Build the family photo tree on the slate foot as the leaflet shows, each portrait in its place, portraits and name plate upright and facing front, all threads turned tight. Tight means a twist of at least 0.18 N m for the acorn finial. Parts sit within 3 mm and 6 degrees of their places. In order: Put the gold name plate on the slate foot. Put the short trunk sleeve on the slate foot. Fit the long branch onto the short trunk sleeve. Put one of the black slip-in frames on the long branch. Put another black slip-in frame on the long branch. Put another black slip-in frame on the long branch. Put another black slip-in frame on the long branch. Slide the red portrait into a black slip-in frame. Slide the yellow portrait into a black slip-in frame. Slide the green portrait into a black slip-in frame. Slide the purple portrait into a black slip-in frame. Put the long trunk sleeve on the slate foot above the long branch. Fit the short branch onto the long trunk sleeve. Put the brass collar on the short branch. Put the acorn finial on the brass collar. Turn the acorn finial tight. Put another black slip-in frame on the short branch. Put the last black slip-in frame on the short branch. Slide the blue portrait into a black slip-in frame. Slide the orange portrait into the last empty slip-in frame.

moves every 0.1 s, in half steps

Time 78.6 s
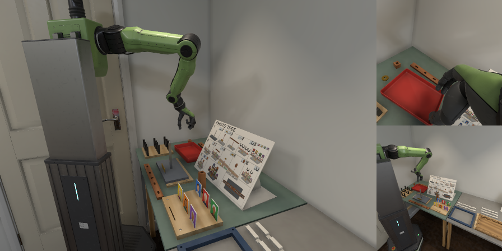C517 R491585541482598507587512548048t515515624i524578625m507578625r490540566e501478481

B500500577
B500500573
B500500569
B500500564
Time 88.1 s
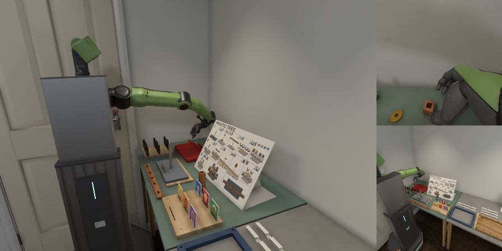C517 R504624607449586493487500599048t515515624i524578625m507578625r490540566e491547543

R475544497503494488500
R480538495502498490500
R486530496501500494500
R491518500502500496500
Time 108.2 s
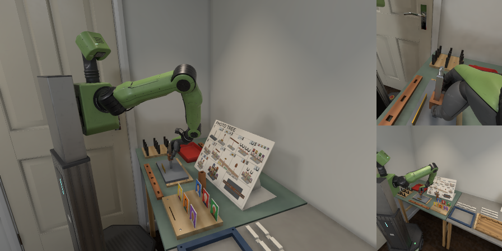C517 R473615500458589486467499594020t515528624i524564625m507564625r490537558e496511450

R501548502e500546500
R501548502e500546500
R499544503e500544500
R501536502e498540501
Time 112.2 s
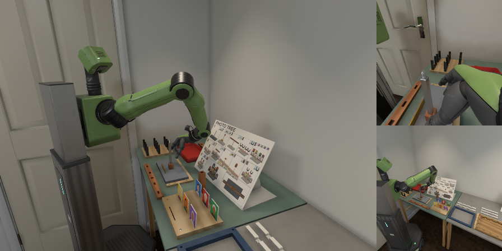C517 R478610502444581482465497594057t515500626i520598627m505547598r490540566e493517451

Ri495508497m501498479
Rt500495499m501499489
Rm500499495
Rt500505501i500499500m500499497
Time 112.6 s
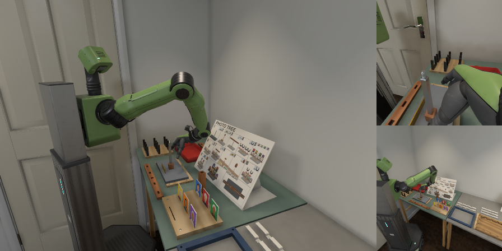C517 R478610502444581482465497594071t515488623i515605624m506544575r490540566e493517451

Rt500511501i500490501
Rt500512501i500487502
Rt500513500i500485501
Rt500512500i500487500
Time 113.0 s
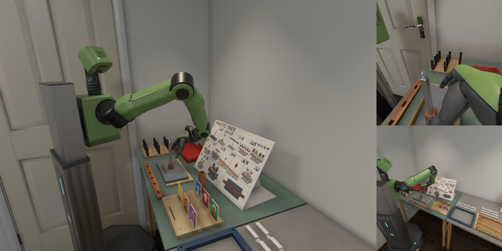C517 R478610502444581482465497594047t515504624i515589626m506544574r490540566e493517451

Rt500512500i500489500
Rt500513500i500489500
Rt500504500i500497500
Rt500498500i500499500
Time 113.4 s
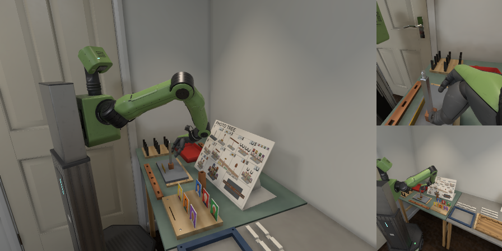C517 R478610502444581482465497594030t515516624i515578626m506544574r490540566e493517451

Rt500502500i500497500
Rt500503500
Rt500504500
Rt500505499i500494499
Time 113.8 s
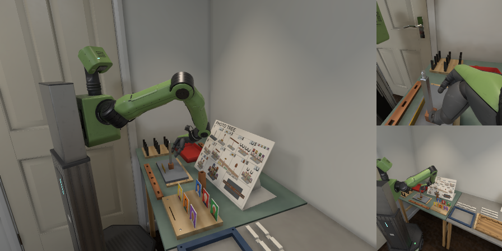C517 R478610502444581482465497594027t515517625i515575626m506543574r490540566e493517451

Rt500501500i500499500
Rt500501500
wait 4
R498500501
hold
hold
hold
R500496500
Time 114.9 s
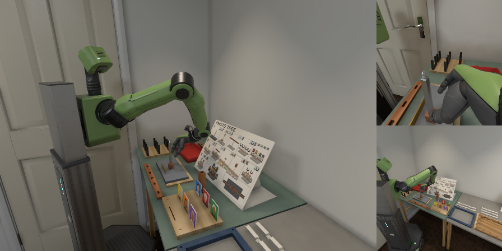C517 R478610502444581482465497594025t515519624i516575626m506543574r490540566e493517451

R500486500e499488498
R500474500e499474498
R500462500e499462498
R498454501e499456498
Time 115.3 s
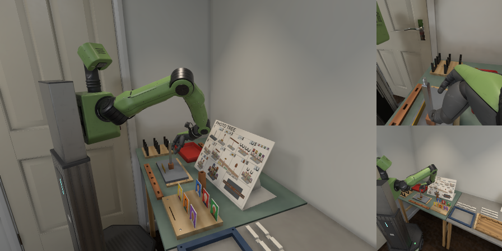C517 R478605502444581482465497594025t515519624i516575626m506543574r490540566e493512451

R500444500e497450497
R500446500e499452498
R499452498e499454498
R497454499e499456498
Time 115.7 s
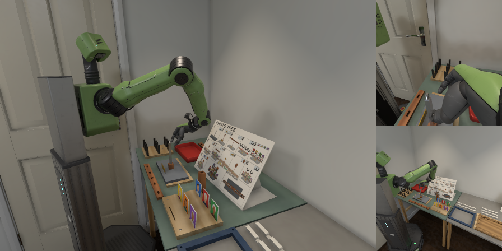C517 R478594502444581482465497593025t515519624i516575626m506543574r490540566e493502450

R499454498e499456498
R499452498e499454498
R499454498e499456498
R499454498e499456498
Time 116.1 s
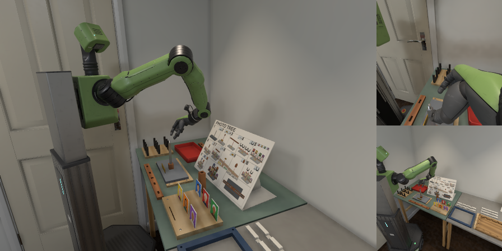C517 R478584502444581482465497593025t515519624i516575626m506543574r490540566e493492450

R499454498e499456498
R499452498e499454498
R499452498e499454498
R500454500e499454498
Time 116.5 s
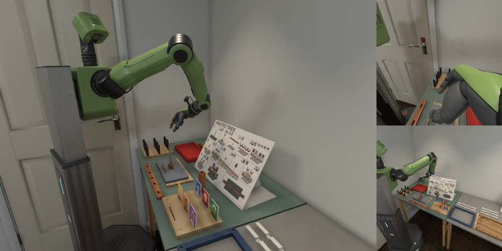C517 R478574502444581482465497593025t515519624i516575626m506543574r490540566e493482450

R500458500e500456500
R497468499e502462499
R497480499e502476499
hold
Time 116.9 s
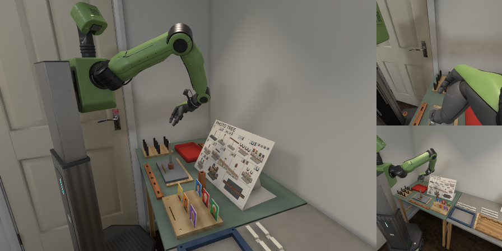C517 R477567502444581482465497594025t515519624i516575626m506543574r490540566e493474451

hold
R498502494502506506500
R493502488506512513500
R487504480507516521500
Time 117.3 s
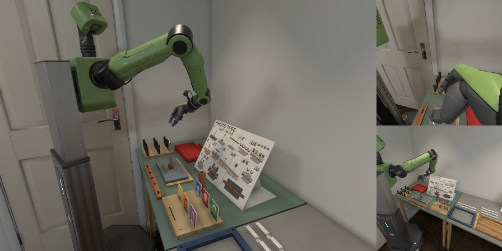C517 R477567501440579486469494595025t515519624i516575626m506543574r490540566e493477447

R483506475508520525500
R480508474510522528500
R480508474510522528500
R478506475510520528500
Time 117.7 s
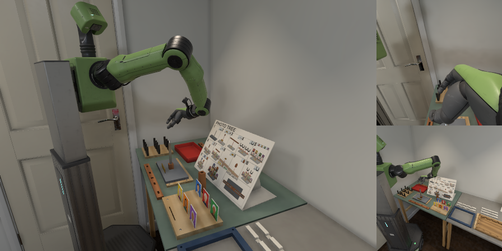C517 R472568496425566501486482598025t515519624i516575626m506543574r490540566e491489432

R478506475512520528500
R476506475512520528500
R476506475512520528500
R474506476512520528500
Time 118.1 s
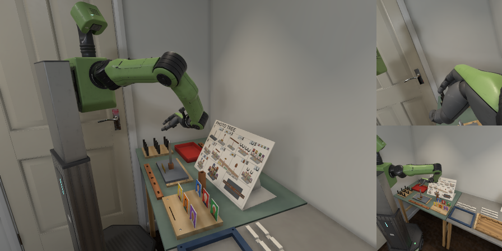C517 R467569491414548518505473596025t515519624i516575626m506543574r490540566e484503419

R475508478512520528500
R473510479512520528500
R472512481513522525500
R470516487512524523500
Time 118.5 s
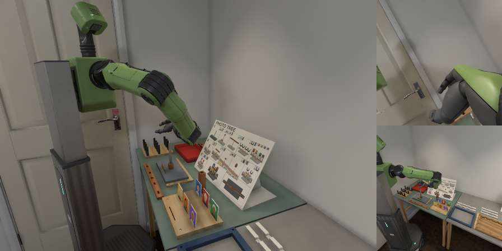C517 R461571488411528536526467591025t515519624i516575626m506543574r490540566e473516408

R470520491511526521500
R470524496509528520500
R470530502505532517500
R474536511500534511500
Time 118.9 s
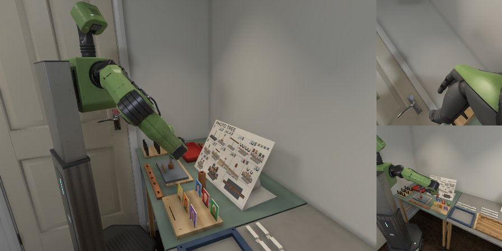C517 R456574487416513553546467582025t515519624i516575626m506543574r490540566e457529400

R479540516494534507500
R483546521488534503500
R488548523483532501500
R494550520479530496500
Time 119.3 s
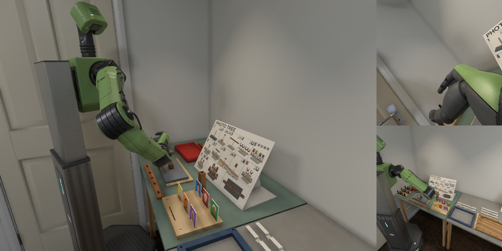C517 R452585492433514573569474568025t515519624i516575626m506543574r490540566e442537396

R495550519475526493500
R498550516473524492500
R500550511469522494500
R501550506468518492500
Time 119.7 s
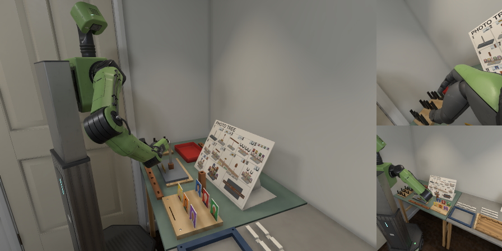C517 R452596495448531580580483558025t515519624i516575626m506543574r490540566e434539395

R501548502467514490500
R500548496466514491500
R499546492466512493500
R496544486466512493500
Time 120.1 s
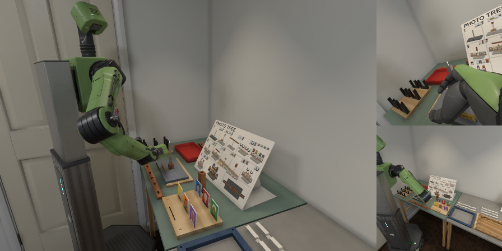C517 R453607494459553574584492553025t515519624i516575626m506543574r490540566e430539394

R495542485465510494500
R493538479465510494500
R493538475465508494500
R491536469463506496500
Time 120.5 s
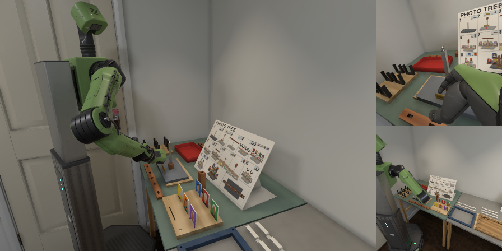C517 R452616489467572561588500547025t515519624i516575626m506543574r490540566e426539393

R488532468463506496500
R489526470468504496500
R491518474475504498500
R491512480480502500500
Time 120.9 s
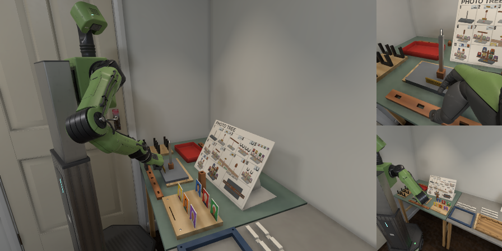C517 R450623482471585543590509543025t515519624i516575626m506543574r490540566e423538393

R494508485487502499500
R497504493494500501500
hold
hold
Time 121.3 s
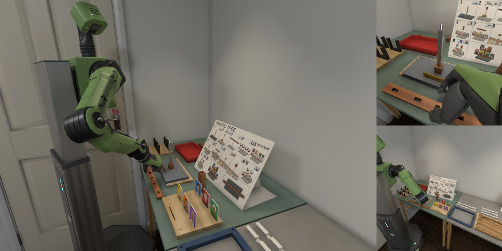C517 R449624480471588538590511542025t515519624i516575626m506543574r490540566e422538393

hold
hold
R500516500505502496500
R499532498510506493500
R498542496509508490500
